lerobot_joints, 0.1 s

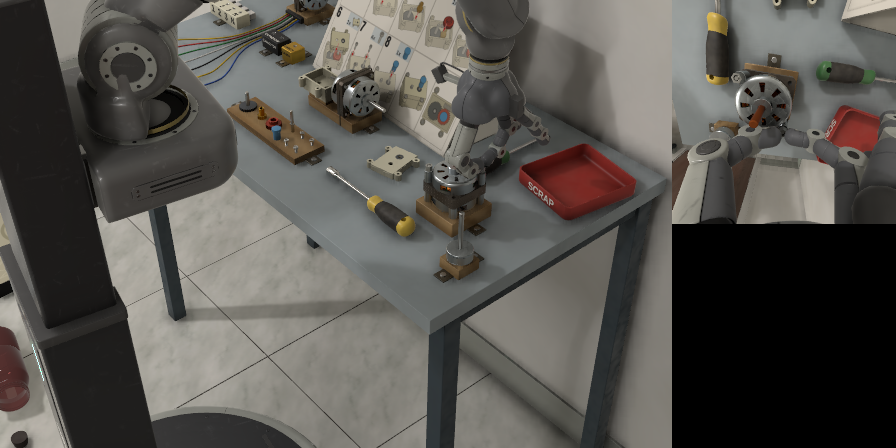R joints 20 44 17 108 -32 36 -13, 576 -58 101, 0 0 -100, 96 28 0, 3, tips 0 -15 158, 30 122 159, 0 11 160, -30 120 161. Torso joints 858. Camera -217 -1133 1046, 34 70 -62, 88 -47 -4
{"j1.pos": 20.1, "j2.pos": 44.2, "j3.pos": 16.8, "j4.pos": 107.9, "j5.pos": -32.2, "j6.pos": 36.2, "j7.pos": -13.3, "grip.pos": 2, "thumb_x.pos": 0.0, "thumb_y.pos": -15.4, "thumb_z.pos": 158.4, "index_x.pos": 30.3, "index_y.pos": 122.0, "index_z.pos": 159.2, "middle_x.pos": 0.0, "middle_y.pos": 11.0, "middle_z.pos": 159.9, "ring_x.pos": -30.3, "ring_y.pos": 120.0, "ring_z.pos": 160.7, "t1.pos": 857.9}

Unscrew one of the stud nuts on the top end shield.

{"j1.pos": 25.4, "j2.pos": 45.7, "j3.pos": 23.5, "j4.pos": 107.9, "j5.pos": -41.6, "j6.pos": 38.2, "j7.pos": -34.3, "grip.pos": 0, "thumb_x.pos": 0.0, "thumb_y.pos": -12.4, "thumb_z.pos": 156.0, "index_x.pos": 30.3, "index_y.pos": 117.0, "index_z.pos": 163.2, "middle_x.pos": 0.0, "middle_y.pos": 6.3, "middle_z.pos": 157.7, "ring_x.pos": -30.3, "ring_y.pos": 117.0, "ring_z.pos": 162.7, "t1.pos": 858.0}
